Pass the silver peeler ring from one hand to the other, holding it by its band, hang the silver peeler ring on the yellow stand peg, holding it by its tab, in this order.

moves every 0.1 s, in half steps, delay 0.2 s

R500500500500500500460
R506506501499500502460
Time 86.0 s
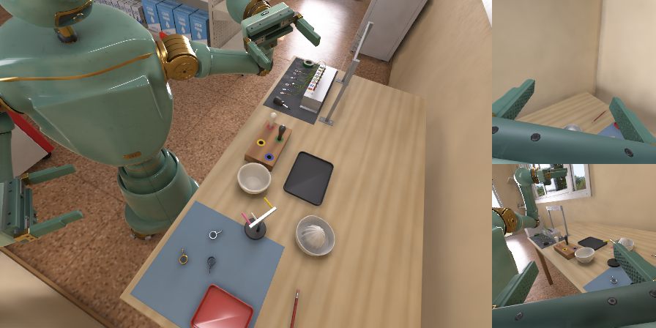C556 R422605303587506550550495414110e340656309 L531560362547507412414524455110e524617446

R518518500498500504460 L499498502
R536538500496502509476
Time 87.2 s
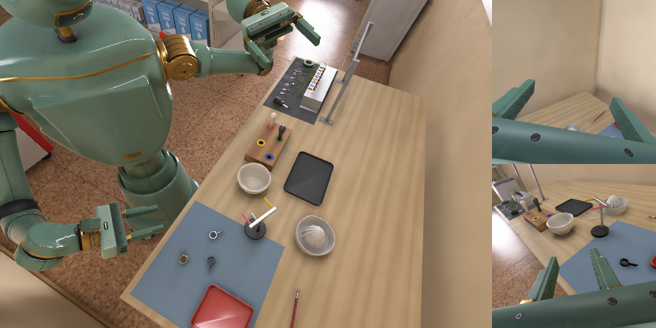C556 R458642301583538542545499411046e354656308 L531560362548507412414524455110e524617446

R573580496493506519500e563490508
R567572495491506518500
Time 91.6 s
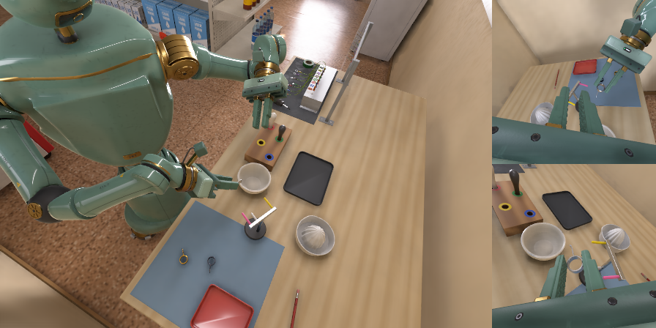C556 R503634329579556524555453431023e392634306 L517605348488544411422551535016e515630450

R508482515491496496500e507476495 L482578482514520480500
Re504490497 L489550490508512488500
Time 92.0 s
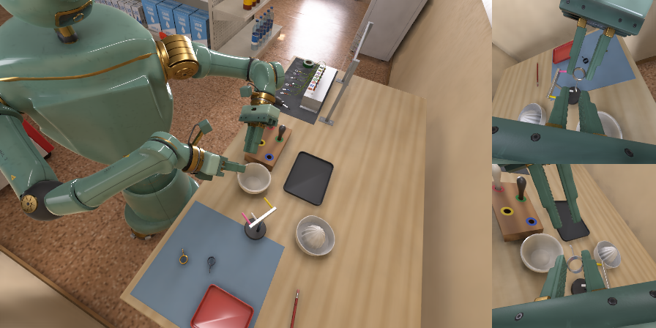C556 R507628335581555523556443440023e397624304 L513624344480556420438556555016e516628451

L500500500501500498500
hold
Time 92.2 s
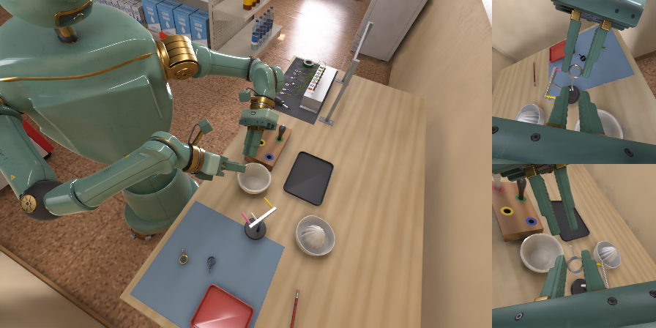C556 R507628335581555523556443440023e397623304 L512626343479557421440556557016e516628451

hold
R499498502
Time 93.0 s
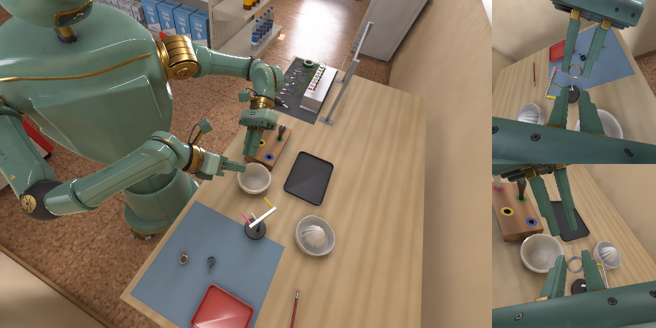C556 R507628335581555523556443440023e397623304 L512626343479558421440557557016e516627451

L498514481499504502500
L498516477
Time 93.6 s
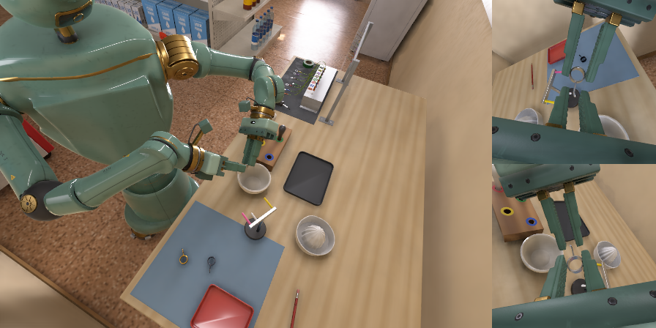C556 R507628335581555523556443440023e397623304 L512630338478557421441556558016e519625449

hold
hold
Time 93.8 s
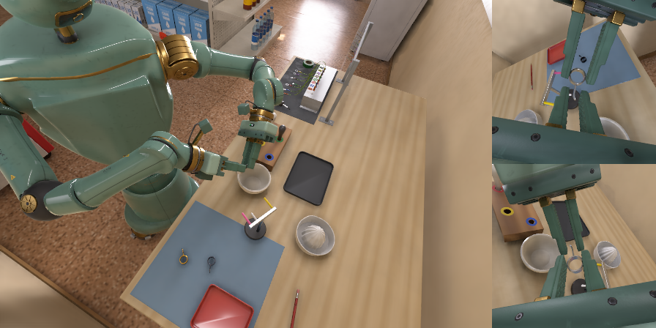C556 R507628335581555523556443440023e397623304 L511631336477557421441556558016e519625448

L500498500498500499484
hold
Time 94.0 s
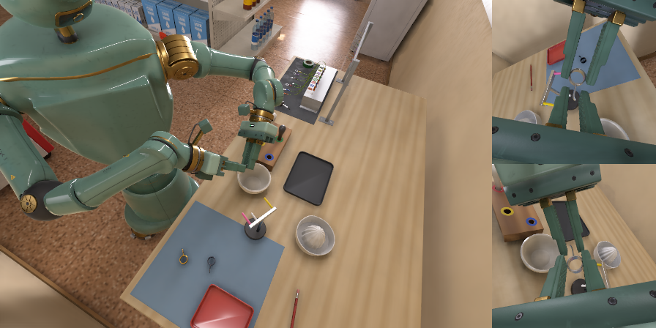C556 R507628335581555523556443440023e397623304 L511631336477557421440556558016e519625448

hold
L497500501
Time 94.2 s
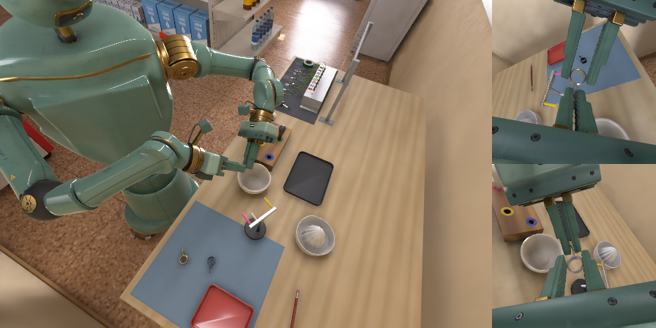C556 R507628335581555523556443440023e397623304 L512631336477556421441557557003e519625448

hold
hold
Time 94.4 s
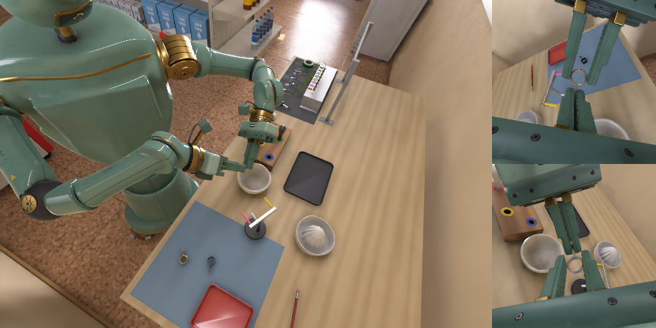C556 R507628335581555523556443440023e397623304 L512631336477556420440557557003e519625448

R500498500500500500510
R500498500500500500508
hold
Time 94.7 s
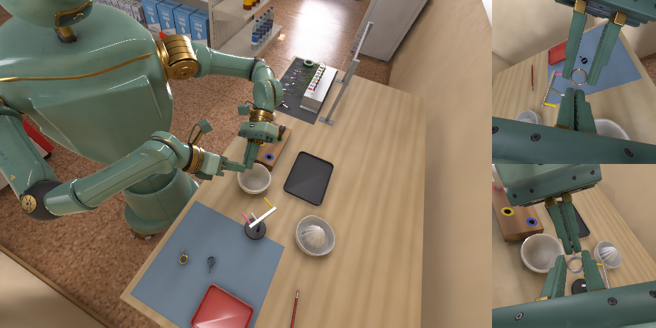C556 R506628335581555523556443440023e397623304 L512631336478556420440557557003e519625448

hold
R492494498500500500511
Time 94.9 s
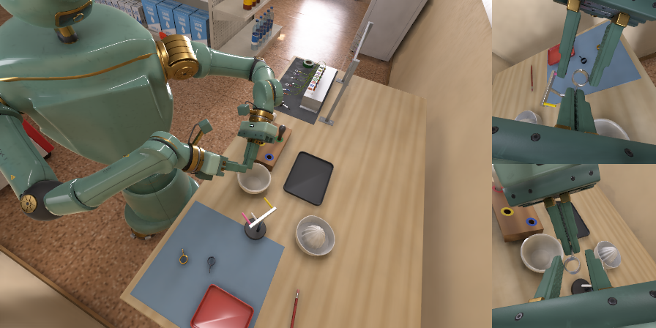C556 R507628335581555523556443440032e397623304 L511631336477556421441557557002e519625448

R480486495
R459472489 L502498501499502497500
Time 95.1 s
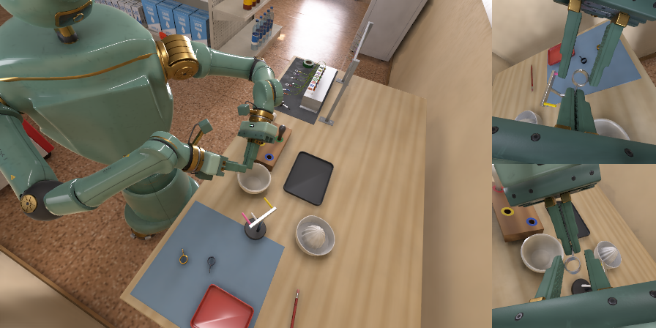C556 R506628335580555523556443440031e397623304 L511631336477556421441557557002e519625448

R437456483 L504494500495502493500
R423448480 L511494501485504481500
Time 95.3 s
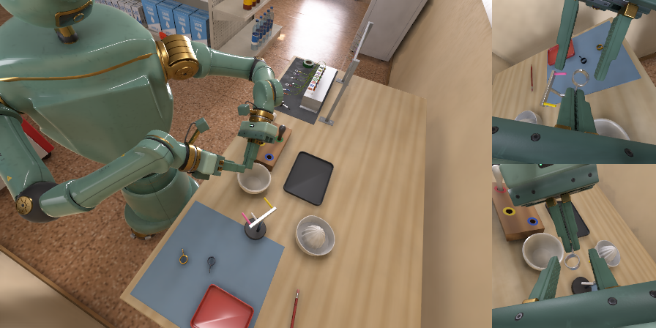C556 R504626334580555523556443440042e396623303 L512631336477556421441557557002e519625448

R419446478 L519496503472508466500
R431452482 L527508500461510452500
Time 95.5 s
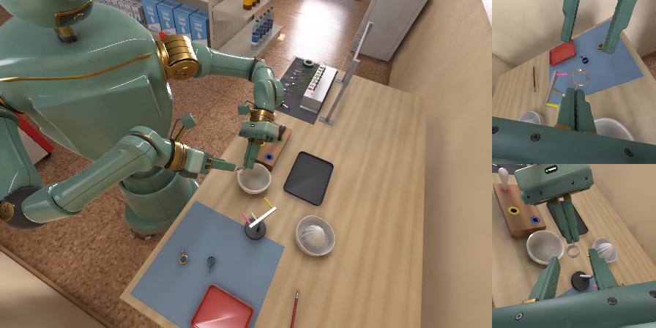C556 R496621332581555522555443439042e391621298 L512631336478555419444561556002e519626448

R450466489 L533528496457506443500
R472480493 L540546491457500441500
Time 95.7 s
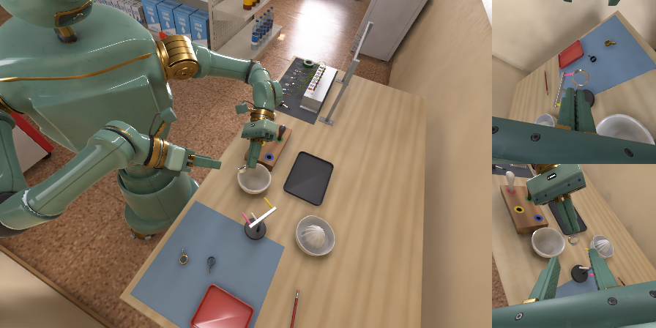C556 R487615329581555522555443440042e385619293 L515631336483547414456575550002e516630450

L545560484463496444500
L541556480473496455500
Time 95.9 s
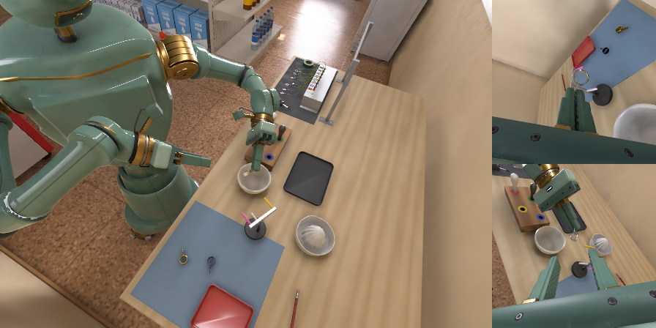C556 R483612328581555522555443440042e381617291 L519635336491535407476590536002e509637453

L529538481485496472500
L517518488493498488500
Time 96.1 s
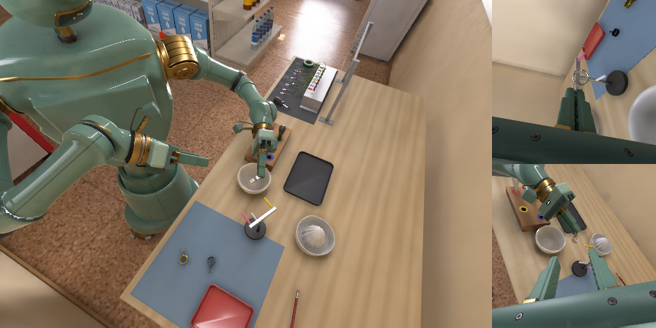C556 R482612328581555523556443440042e380617290 L524642334498524403494597524002e502644454

L507506495
L501500498
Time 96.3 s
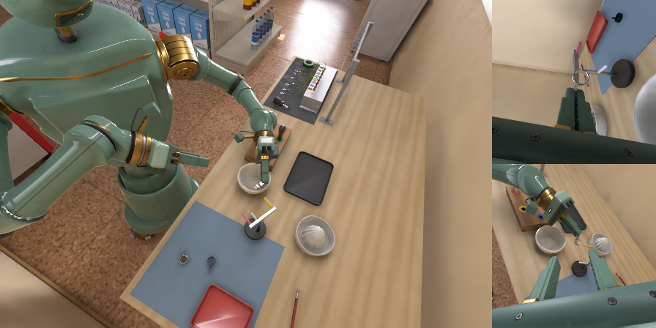C556 R483612328580555523556443440042e380617290 L527645332501520402502598520002e500647452

hold
hold
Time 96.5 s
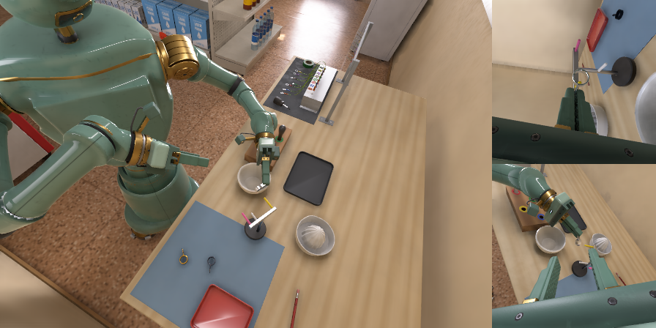C556 R482612328580555523556443440042e380617290 L527646331501519402503598519002e500648451

L502502496
L504506491
L512510484
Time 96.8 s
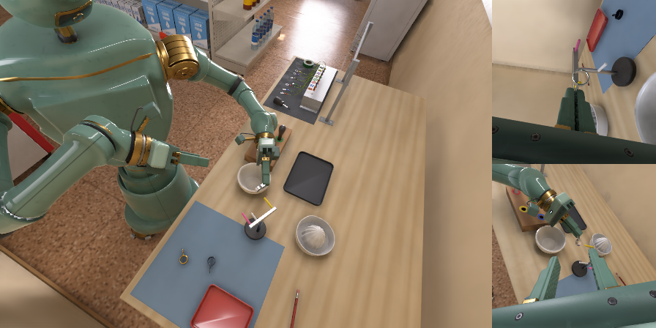C556 R482612328580555523556443440042e380617290 L527646331501519402503598519002e500648451

L518510477
L520508472
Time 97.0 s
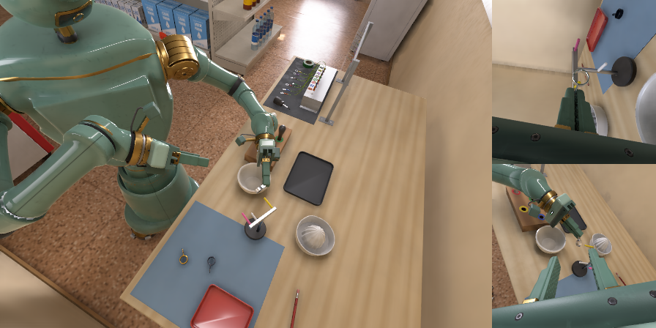C556 R482612328580555523556443440042e380617290 L528646330501519402503598519002e500648450

L520504472e515508469
L519506476
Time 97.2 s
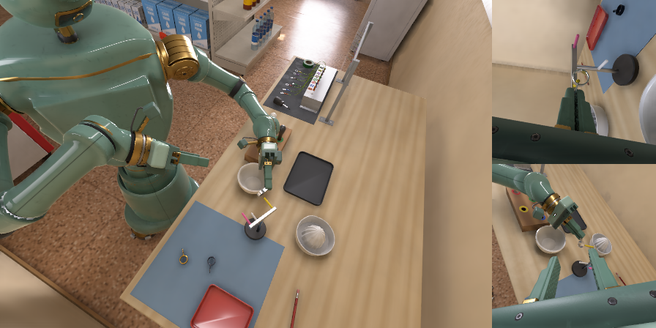C556 R482612328580555523556443440042e380617290 L530648328501519402503598519002e502648448

L516508481
L510508489
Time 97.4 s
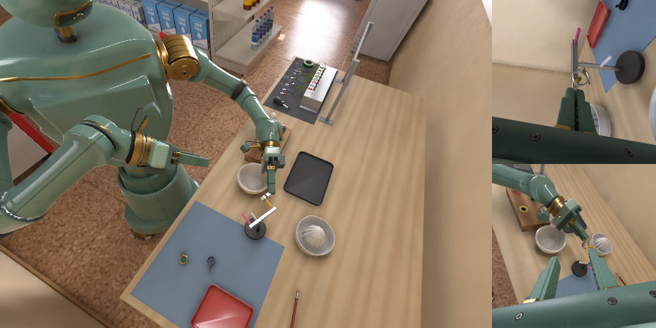C556 R482612328580555523556443440042e380617290 L532648324501519402503598519002e504649444

L504508495
L501504498
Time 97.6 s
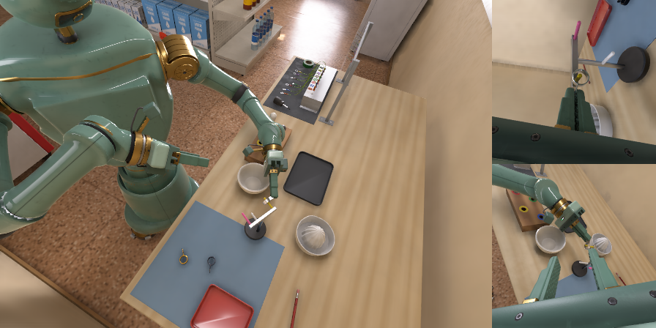C556 R482612328580555523556443440042e380617290 L534649322501519402503598519002e505650442

hold
hold
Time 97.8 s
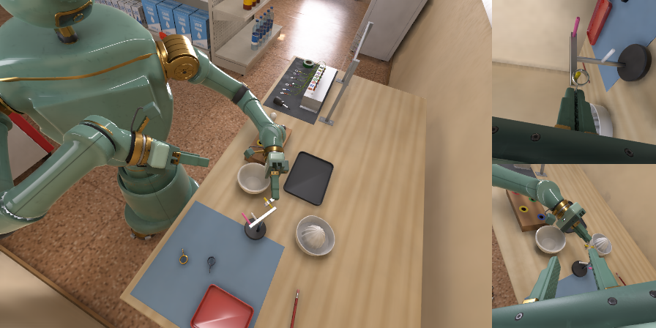C556 R482612328580555523556443440042e380617290 L535650321501519402503598519002e505650441

L500500500501500498512
hold
hold
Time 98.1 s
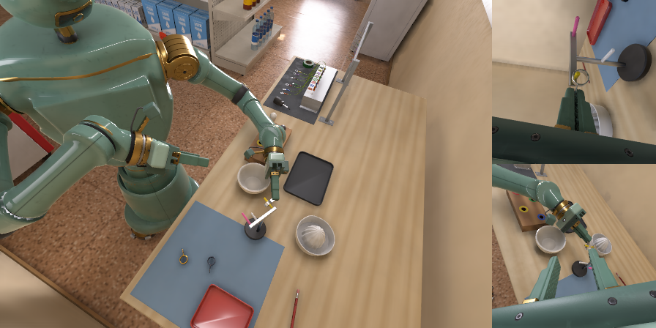C556 R482612328580555523556443440042e380617290 L535650321501519402503598519002e505650441

hold
L499496506500498500526
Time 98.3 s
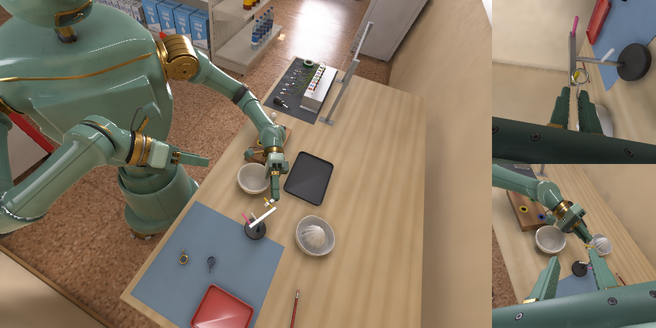C556 R482612328580555523556443440042e380617290 L535651321501520402503598520014e505650441

L498492517
L498482535
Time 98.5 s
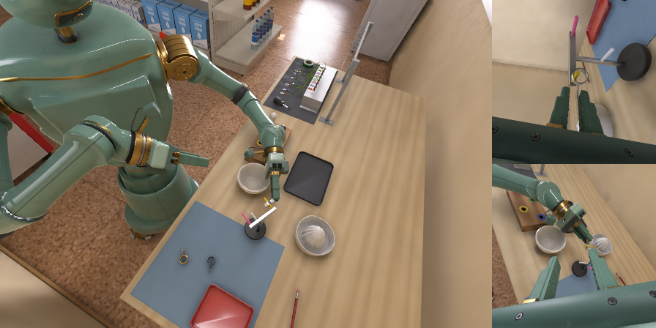C556 R482612328580555523556443440042e380617290 L535651321501520402503598520014e505650441

L499472557
L498466577
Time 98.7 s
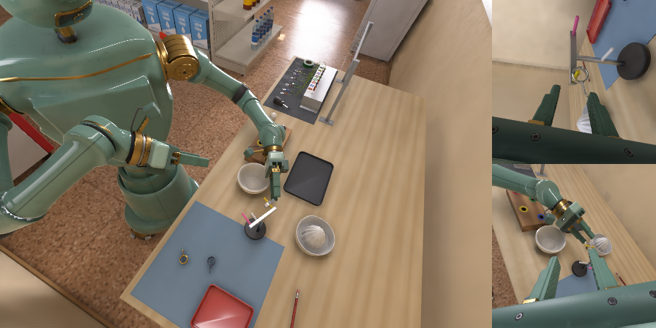C556 R482612328580555523556443440042e380617290 L535650323502520402503598520040e505650442

L498460590
L498460586
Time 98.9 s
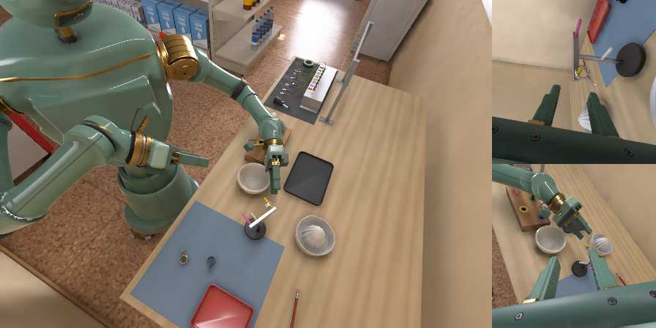C556 R483612328580555523556443440042e380617290 L535647329502520402503598520040e503648448

L498468568
L498480541
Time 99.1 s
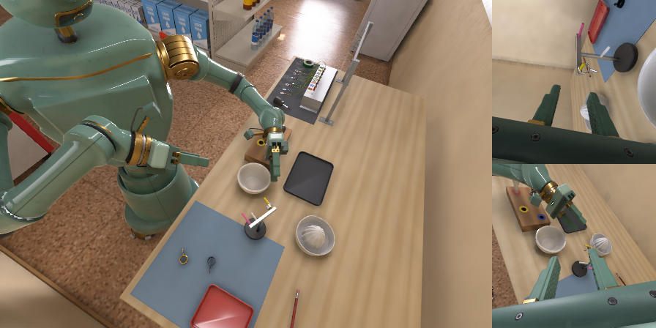C556 R482612328580555523556443440042e380617290 L535643339502520402503598520040e499645455

L498490517
hold
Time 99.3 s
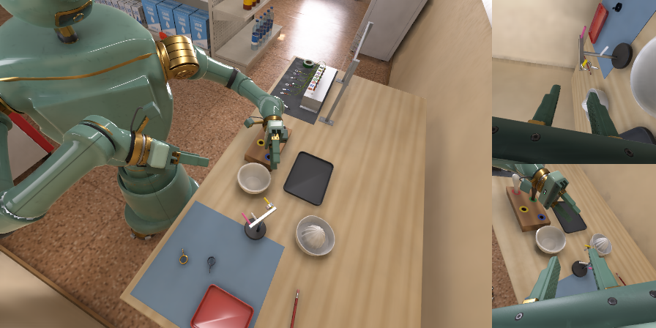C556 R482612328580555523556443440042e380617290 L534639346502520402503598520040e495644460

hold
hold
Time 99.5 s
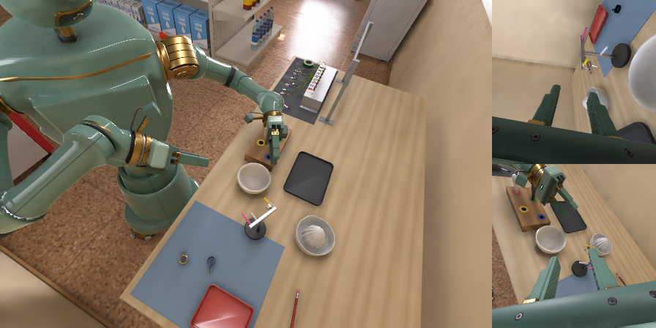C556 R482612328580555523556443440042e380617290 L534638349502520402503598520040e493643461

hold
hold
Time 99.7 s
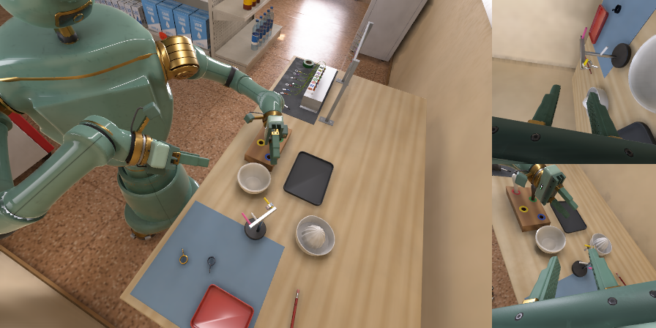C556 R482612328580555523556443440042e380617290 L534638349502520402503598520040e493644461

hold
hold
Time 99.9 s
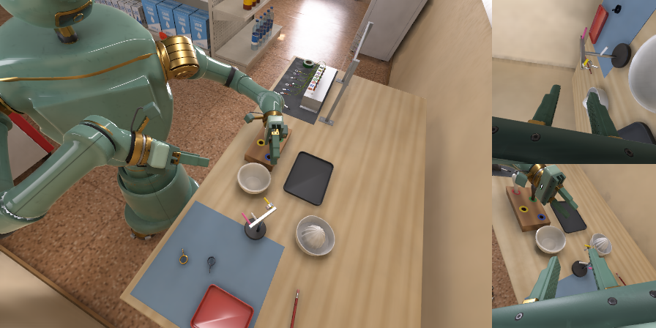C556 R482612328580555523556443440042e380617290 L534638349502520402503598520040e493644461

hold
hold
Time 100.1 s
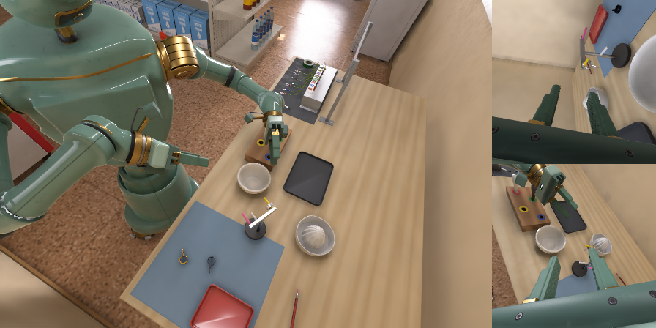C556 R482612328580555523556443440042e380617290 L534638349502520402503598520040e493644461

hold
hold
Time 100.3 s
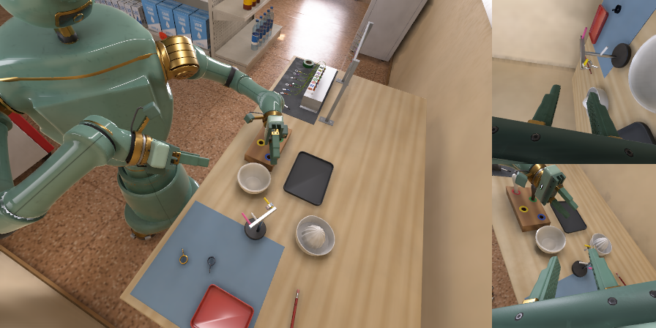C556 R482612328580555523556443440042e380617290 L534638349502520402503598520040e493644461

done
